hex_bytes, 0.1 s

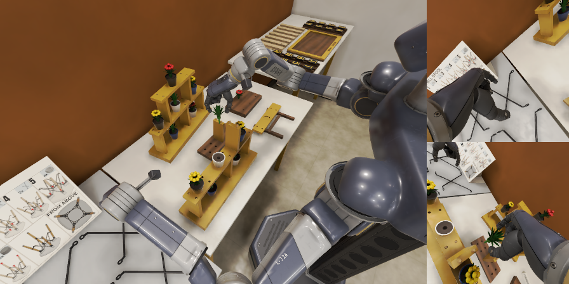R 7 510 617, 0 100 1, -100 0 7, 30, tips 15 15 124, 15 76 125, 6 44 66, -10 42 59, -22 40 54. L -284 643 300, 0 100 0, 77 0 -64, 52, tips 15 -1 124, 15 -92 125, 6 -44 74, -10 -40 66, -22 -39 60. Base. Camera 846, -2 74 67, 100 2 0

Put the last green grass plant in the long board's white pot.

91D8027B67E7807750D808008008008008008008008008008008008008008008007478C98257FE80F7E3752800800800800800800800800800800800800800800800800800800
